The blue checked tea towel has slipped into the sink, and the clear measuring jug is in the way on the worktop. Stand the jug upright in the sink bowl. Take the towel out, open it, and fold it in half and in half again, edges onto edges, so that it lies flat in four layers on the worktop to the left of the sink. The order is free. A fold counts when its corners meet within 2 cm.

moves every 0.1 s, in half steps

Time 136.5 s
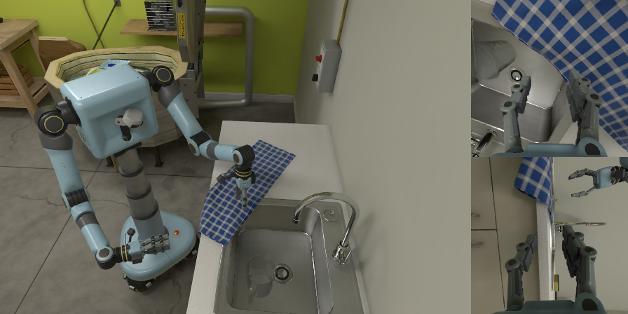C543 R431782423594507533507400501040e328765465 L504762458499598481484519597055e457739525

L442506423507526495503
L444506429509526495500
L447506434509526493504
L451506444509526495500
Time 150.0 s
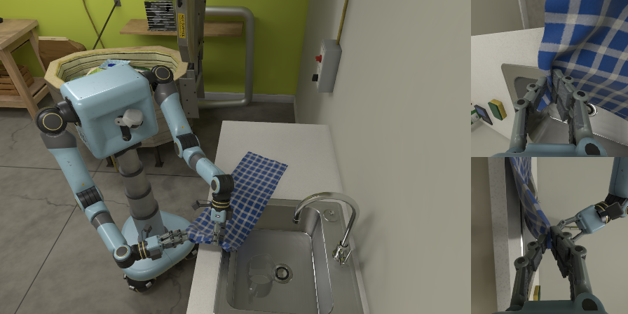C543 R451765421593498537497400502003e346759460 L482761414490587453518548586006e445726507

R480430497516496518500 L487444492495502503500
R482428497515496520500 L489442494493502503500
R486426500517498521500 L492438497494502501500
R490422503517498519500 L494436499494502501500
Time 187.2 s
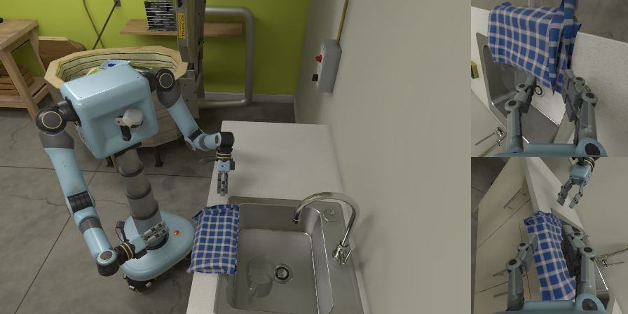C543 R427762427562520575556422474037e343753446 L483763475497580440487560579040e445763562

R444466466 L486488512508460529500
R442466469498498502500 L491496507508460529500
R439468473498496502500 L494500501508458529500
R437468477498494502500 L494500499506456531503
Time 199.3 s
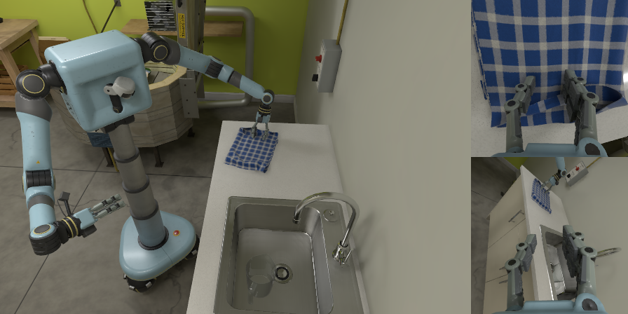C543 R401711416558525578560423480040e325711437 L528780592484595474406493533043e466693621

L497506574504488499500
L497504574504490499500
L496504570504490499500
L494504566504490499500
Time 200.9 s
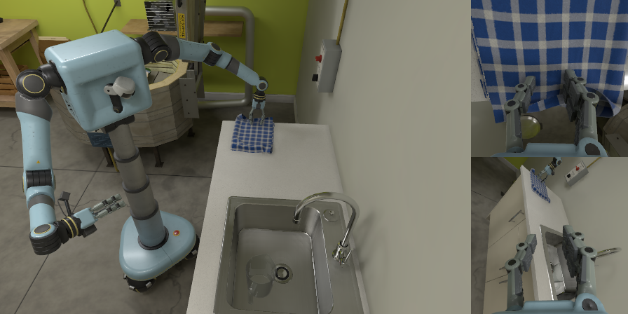C543 R401711416558525578560423480040e325711437 L525780623491597477401494515043e464681633

hold
hold
hold
hold
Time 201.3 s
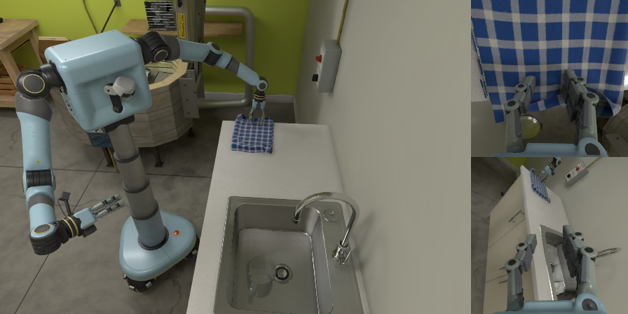C543 R401711416558525578560423480040e325711437 L525780623491597477401494515043e464681633

hold
hold
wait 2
R500496500 L500500500
R500484500e502484500 L500488500e498488498
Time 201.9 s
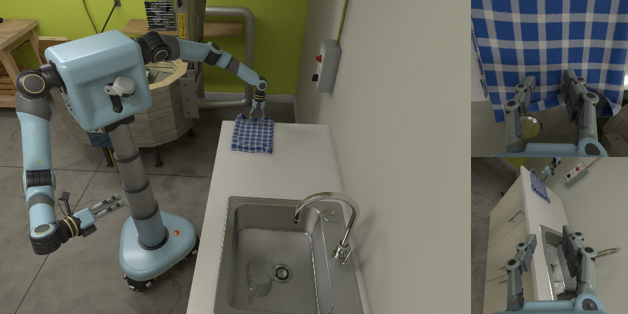C543 R401711416558525578560423480040e325711437 L525780623491597477401494515043e464681633

R500470500e502466500 L498472500e498472498
R500460500e502458500 L498460502e498462498
R498464502e502462500 L498464500e500466500
R498476502e500476500 L500476500e500478500
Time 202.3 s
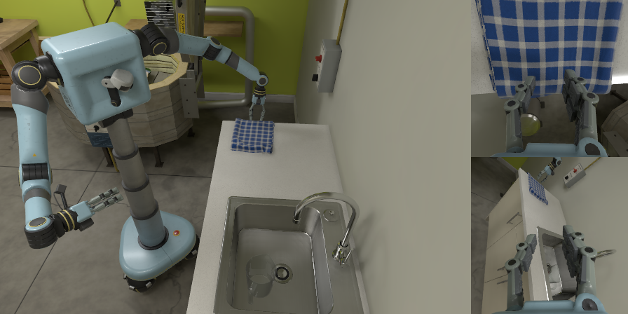C543 R401703416558525578560423480040e325703437 L525772623491597477401494515043e463674632

R500492500
hold
R500500500
hold
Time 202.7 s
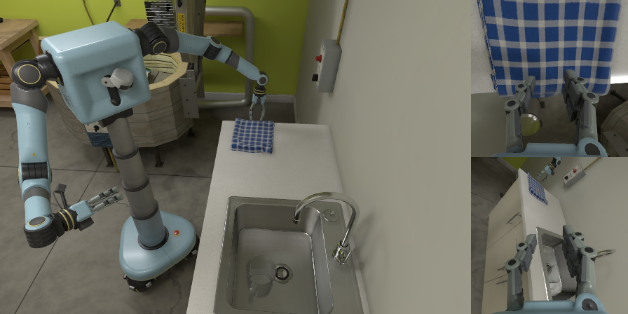C543 R402703416558525578560423480040e325702437 L525772623491597477401494515043e463673632

hold
L499498492502500500510
L494498457507498497500
L487500419511496494515
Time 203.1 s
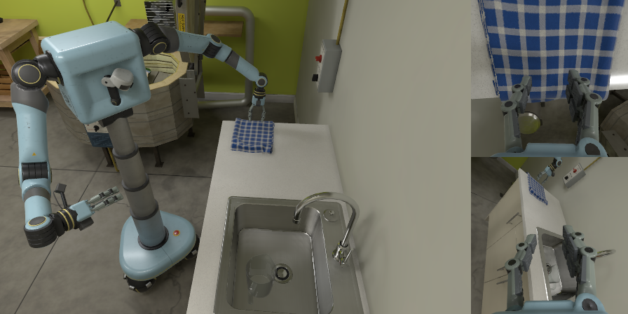C543 R402703416558525578560423480040e325702437 L524772617492598480401495514055e463671634

L485500405511496494500
L489500411507498495511
L491502426505498497500
L493508438502498498500
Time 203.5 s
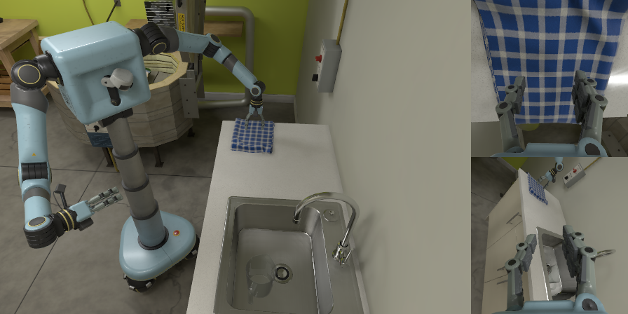C543 R401703416558525578560423480040e325702437 L522773599496599486401498512070e463671634

L495518449
L496530459500500500500
L498534473
L498530486
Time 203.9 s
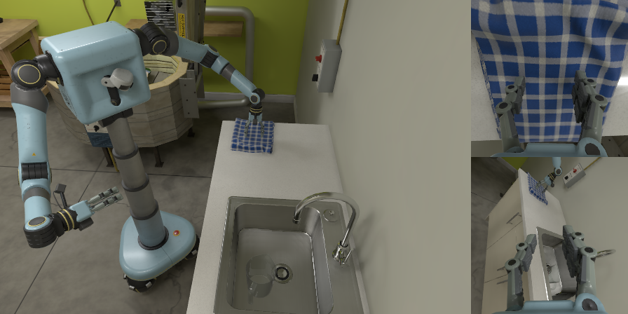C543 R401703416558525578560423480040e325702437 L521779591496599487401498511070e460683629

L499522496
L498512500
L500506502
hold
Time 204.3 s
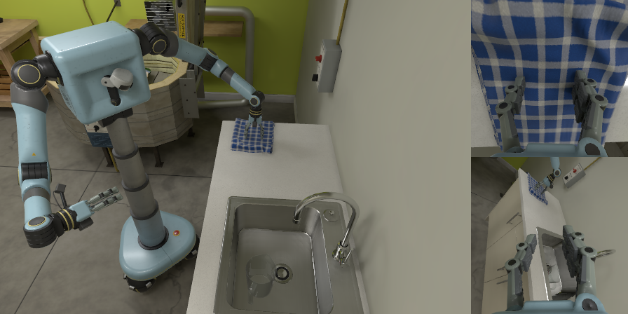C543 R401703416558525578560423480040e325702437 L521781591497599487401498511070e459686627

hold
hold
L499502506
L500502514
L501502522
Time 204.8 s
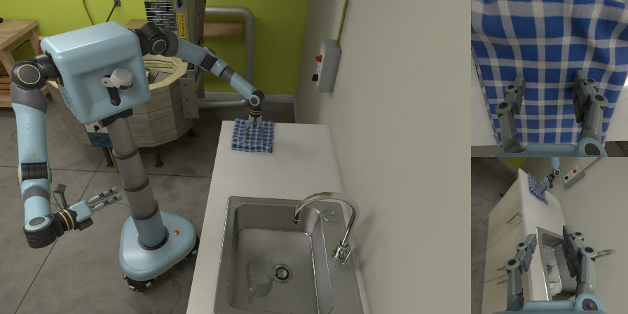C543 R401703416558525578560423480040e325702437 L521781593497599486401498511070e459686627

L500500528
L499502532
L501502535
L501500535
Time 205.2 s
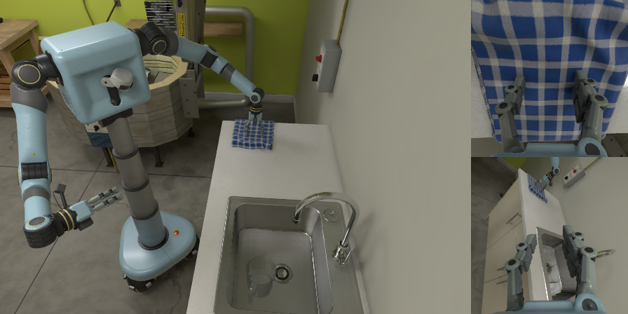C543 R401703416558525578560423480040e325702437 L521781599497599486401498511070e459683629

L501502535
L501502533
L500500526
L501500520
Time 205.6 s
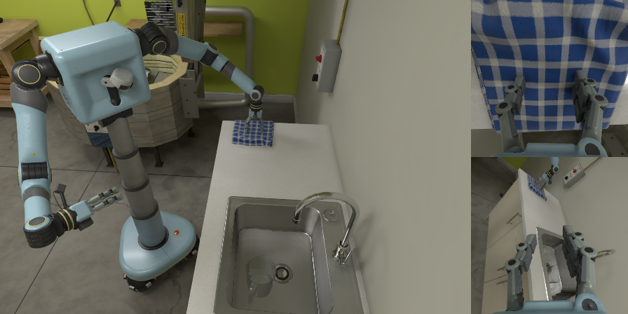C543 R401703416558525578560423480040e325702437 L522781605497599486401498511070e459681631

L500502514
L499502508
L499500504
hold
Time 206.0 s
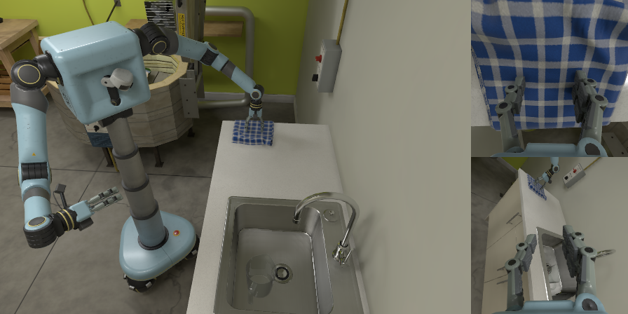C543 R401703416558525578560423480040e325702437 L522781607497599486401498511070e459680631

hold
hold
hold
hold
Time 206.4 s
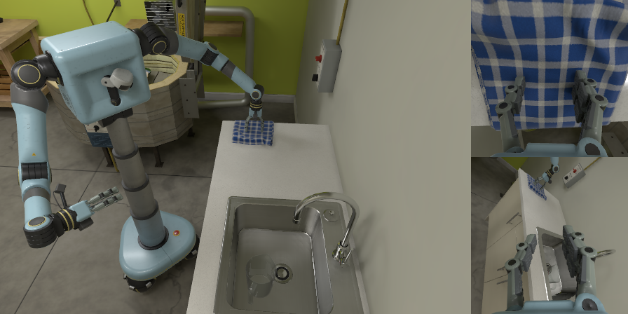C543 R401703416558525578560423480040e325702437 L522781607497599487401498511070e459680631

hold
L499502510
L501500520
L502500531
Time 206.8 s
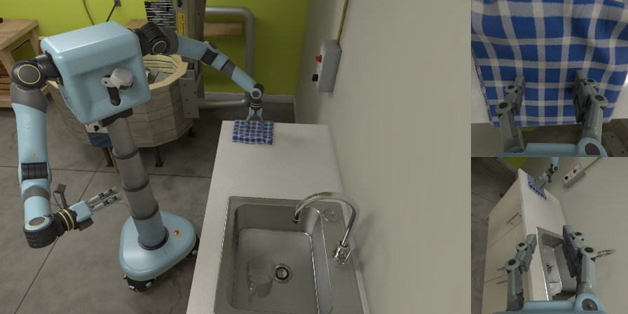C543 R401703416558525578560423480040e325702437 L522781609497599486401498511070e460680631

L501502536
L501500535
L500500528
L501502520
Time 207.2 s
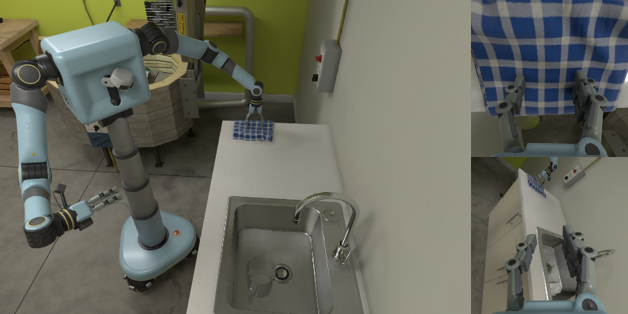C543 R401703416558525578560423480040e325702437 L523781616497599486401498511070e460678632

L500500512
L499500506
hold
L499502496
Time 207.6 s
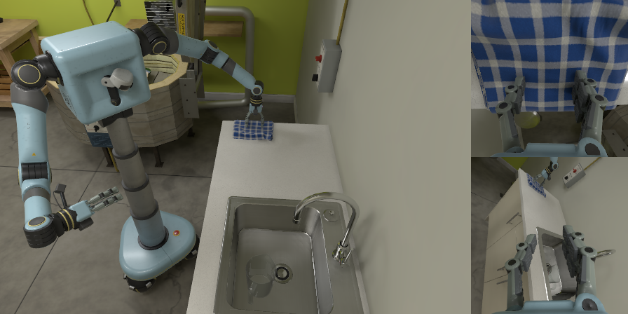C543 R401703416558525578560423480040e325702437 L523781617497599486401498511070e460678632

L499500490
L499500482
L498500473
L497500465
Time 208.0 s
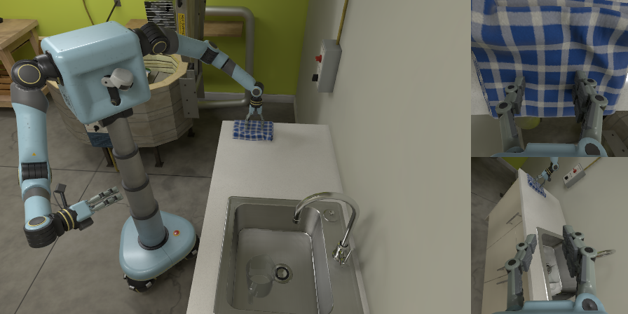C543 R401703416558525578560423480040e325702437 L522781613497599487401498511070e460679632

L498502461
L498502459
L498500457
L498500457
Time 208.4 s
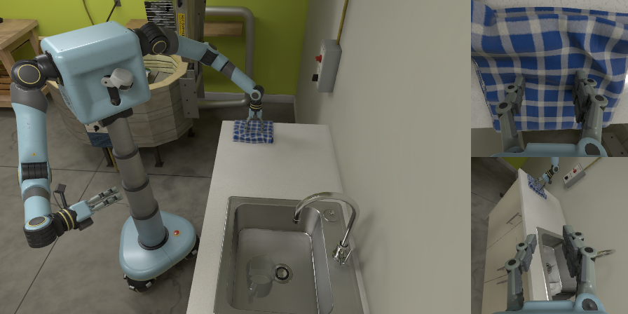C543 R401703416558525578560423480040e325702437 L522781604497599487401498511070e459681631

L498502457
L498502457
L496502457
L496502457
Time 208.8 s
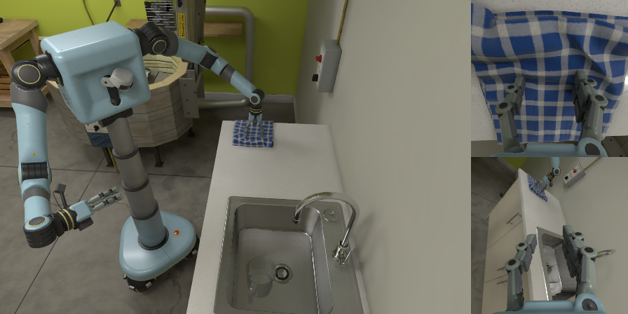C543 R401703416558525578560423480040e325702437 L521781595497599487401498511070e459684629

L498502459
L498502457
L496502457
L496502457
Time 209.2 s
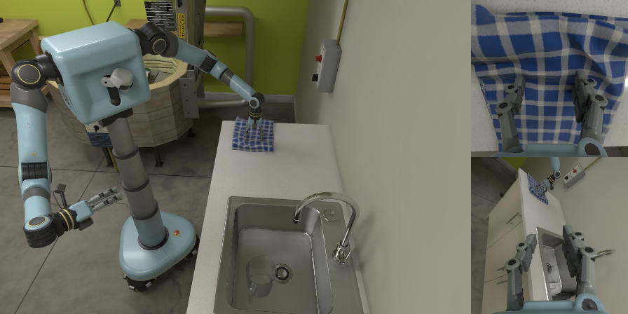C543 R401703416558525578560423480040e325702437 L521781586497599487401498511070e458688625

L498502459
L498502457
L498502459
L496502461
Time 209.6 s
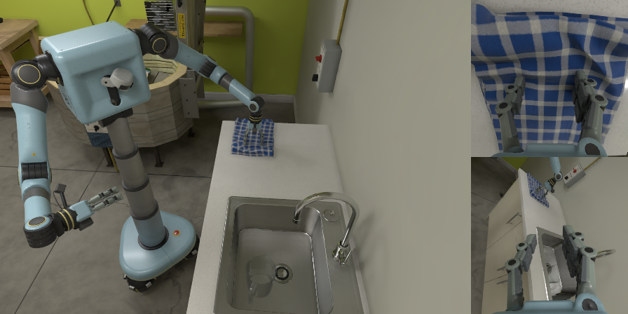C543 R401703416558525578560423480040e325702437 L520781577497599487401498511070e458692621

L497502465
L498502471
L499502478
L498502488
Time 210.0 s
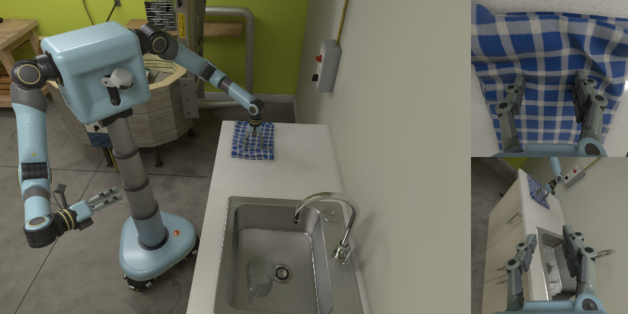C543 R401703416558525578560423480040e325702437 L520781571497599487401498511070e458696618

L499502496
hold
hold
L500484502
L500462502
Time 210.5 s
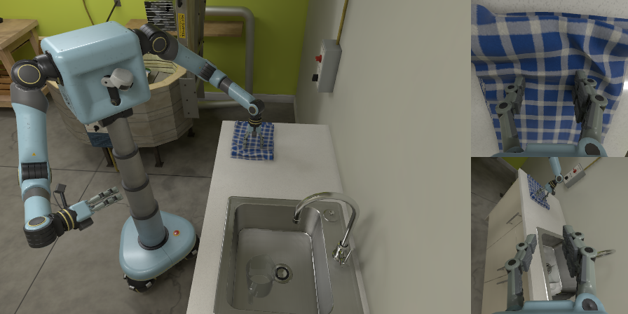C543 R401703416558525578560423480040e325702437 L520780571497599487401498511070e458695618

L502442502500506500500
L502432500500514498500
L503442496503528494500
L505456493505542491500
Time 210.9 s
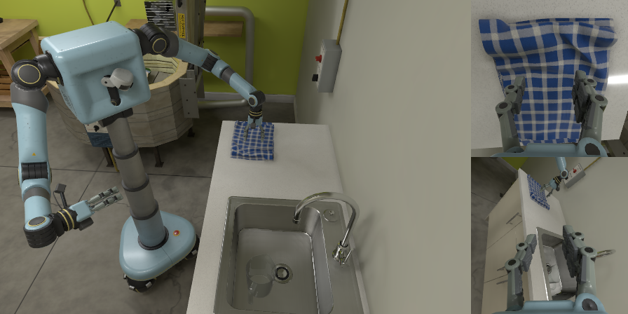C543 R401703416558525578560423480040e325702437 L520767571498599488403501522070e462685625

L510466487508558489500
L515472482510570487500
L515480478510576485500
L515488480510578483500
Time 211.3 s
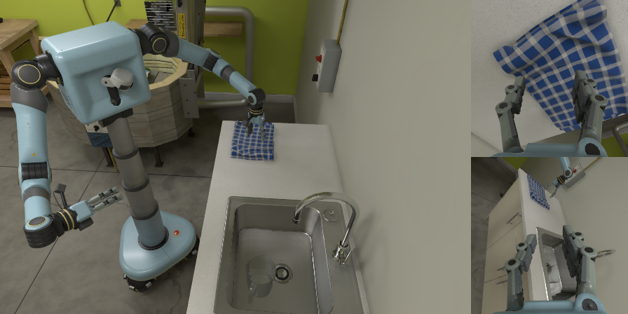C543 R401703416558525578560423480040e325702437 L523761567504600495426506567070e463686623

L515494480510578483500
L515498480512578484500
L515500480512580484500
L513500480510580483500
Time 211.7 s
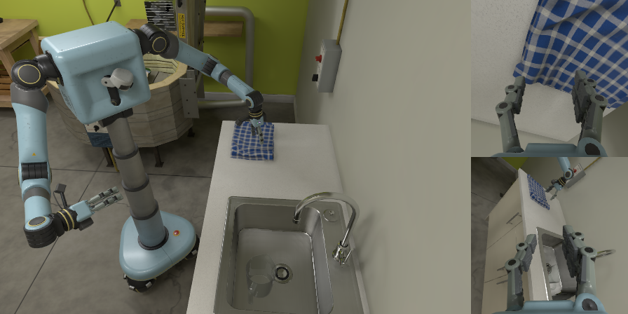C543 R401703416558525578560423480040e325702437 L526760563515599499477505597070e461691620

L512498484508570485500
L510500489508558487500
L505500493505546491500
L503500496505534493500
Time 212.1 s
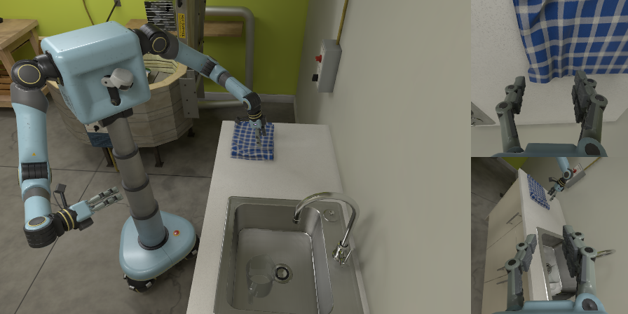C543 R401703416558525578560423480040e325702437 L528760560523597495523499597070e460692620

L502498498503524494500
L500500498503518496500
L500500500500510498500
hold
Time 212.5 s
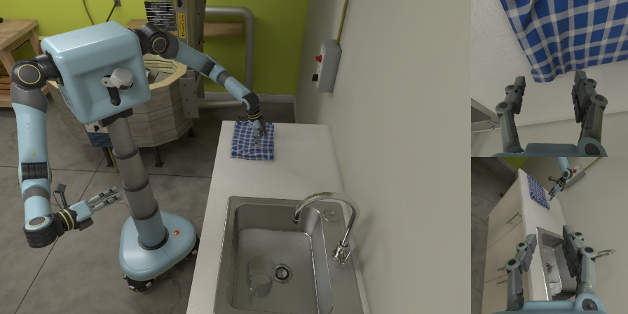C543 R401703416558525578560423480040e325702437 L529760560526596494537496593070e460691621

hold
hold
L499516524502468516500
L497532546501438533497
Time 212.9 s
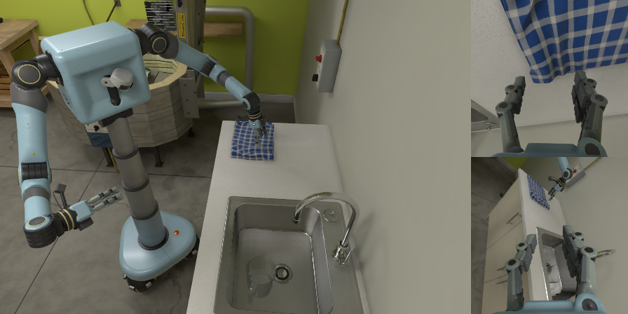C543 R401703416558525578560423480040e325702437 L529762562522598496528497596070e460692619

L498540542500444530500
L498542530501462520500
L496544516503480510500
L497542506
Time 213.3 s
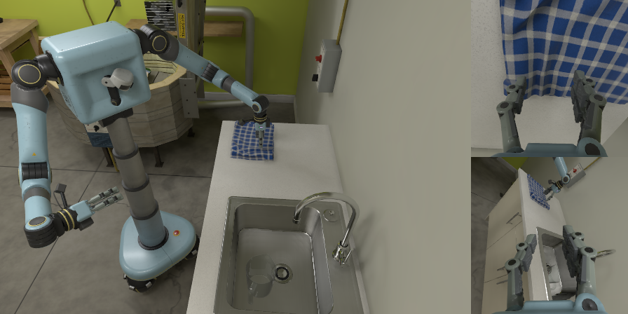C543 R402703416558525578560423480040e325702437 L529771569505600501497500600067e461696613

L498540500
L500536500500502498500
L500528500
L498522500
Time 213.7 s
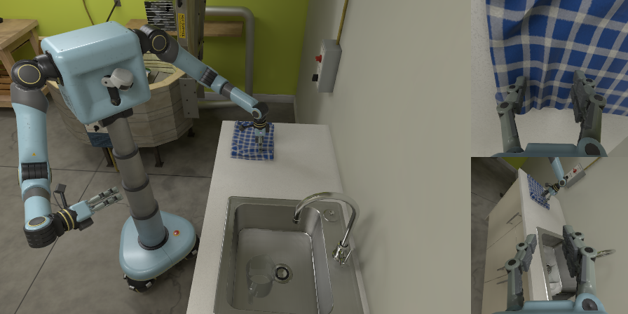C543 R401703416558525578560423480040e325702437 L529779569505600501498499600067e460700608

L498516500
L498510500
L500504502
hold
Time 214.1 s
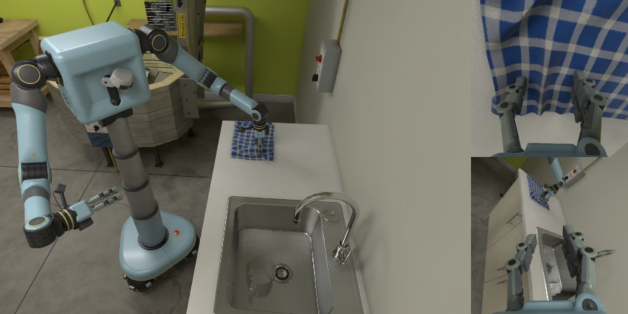C543 R401703416558525578560423480040e325702437 L528781568505600501497500600067e459701607

hold
L499502504500500500505
L499502506500500500510
L499504506
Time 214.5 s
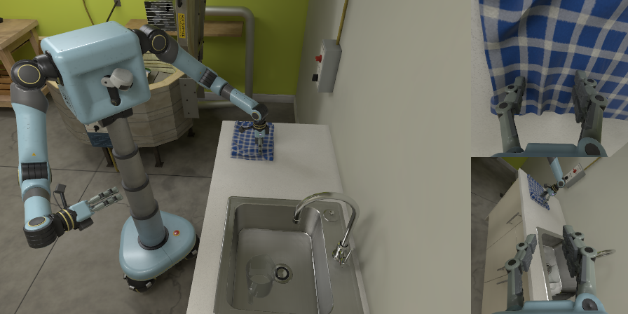C543 R401703416558525578560423480040e325702437 L528781569505600500497500600075e459701607

L499504506502500500507
L499502506
L499502506500500500505
L499504508
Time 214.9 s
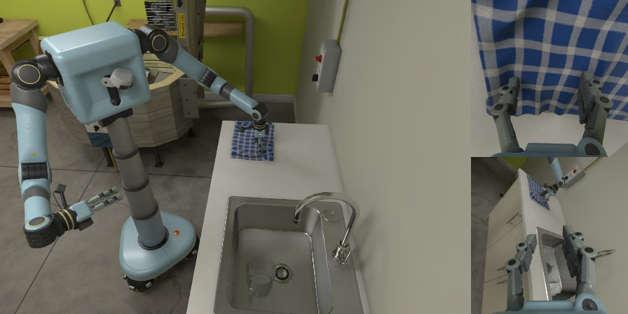C543 R401703416558525578560423480040e325702437 L528782570505600501497499600086e459701608

L499504506500500500506
L499504506
L499504506
hold
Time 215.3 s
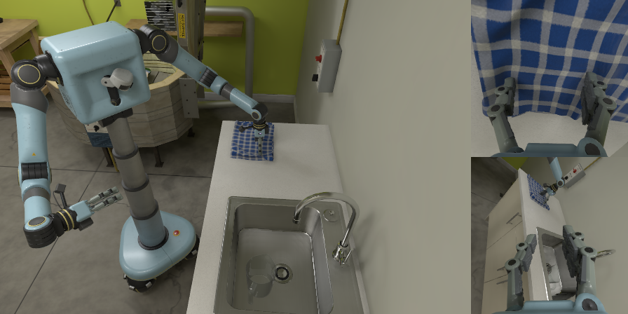C543 R401703416558525578560423480040e325702437 L528782571505600500497500600092e459700608

hold
hold
L499502494
L498502486
L498502469
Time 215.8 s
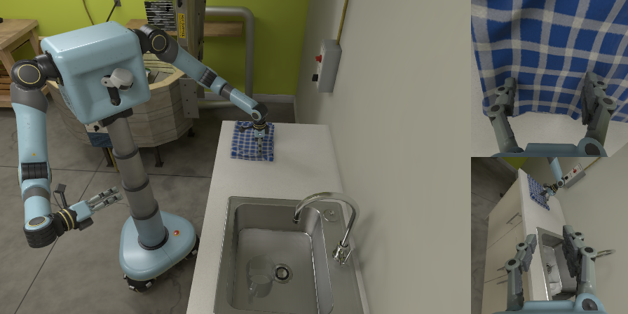C543 R401703416558525578560423480040e325702437 L528782570505600500497500600092e459701608

L498502457
L498502445
L495502439
L496502433
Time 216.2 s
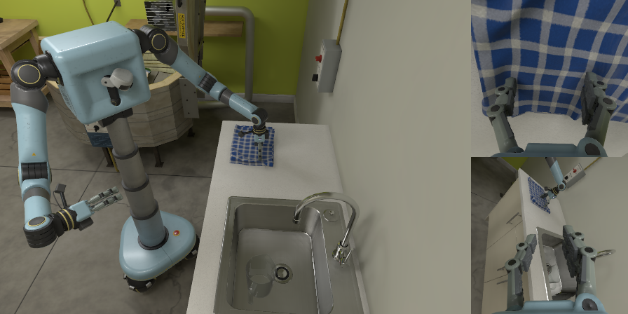C543 R401703416558525578560423480040e325702437 L528782559505600501497500600092e459705600

L496502431
L496502431
L495502435
L496502443
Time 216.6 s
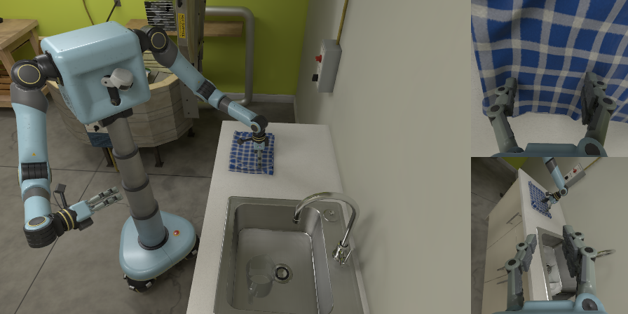C543 R401703416558525578560423480040e325702437 L527782545505600501497500600092e458708588

L497502451
L497502463
L498502475
L498502488
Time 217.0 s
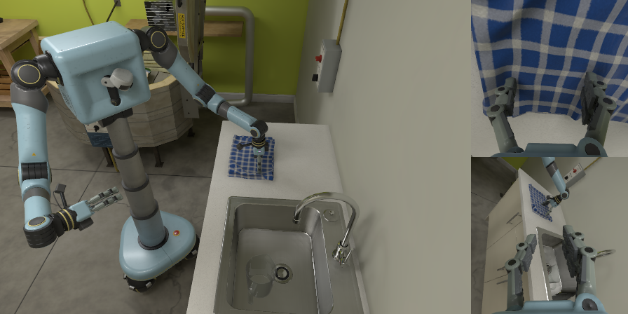C543 R401703416558525578560423480040e325702437 L526782537505600501497499600092e458709581

hold
hold
L500486500
L500466502500500500497
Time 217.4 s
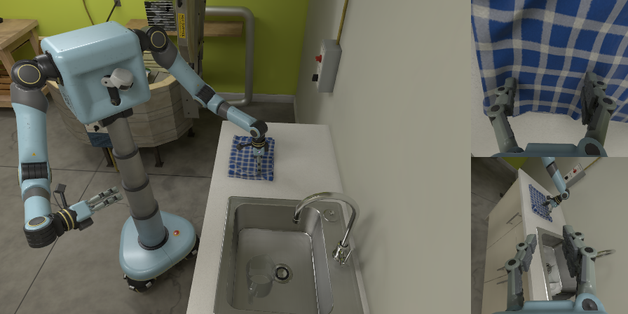C543 R401703416558525578560423480040e325702437 L526781537505600501497500600092e458709581

L502450512
L504444527500500500494
L507458548
L511478564500500500494
